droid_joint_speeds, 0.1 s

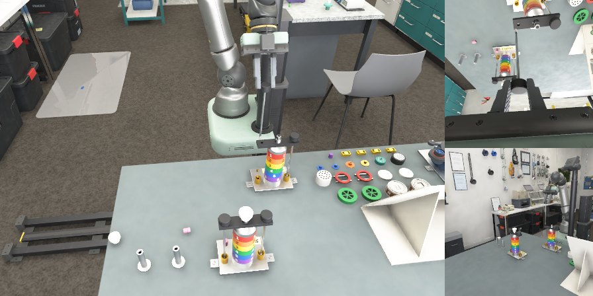R joints 23 19 134 104 -27 60 26, 12 442 380, 1 53 -85, -100 0 0, 25. Torso joints 438. Camera 188 1133 789, -7 -74 -66, -100 10 0

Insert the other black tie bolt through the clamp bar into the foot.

[-0.27, 0.10, -0.13, 0.05, -0.18, 0.04, 0.18, 1.00, -0.003]
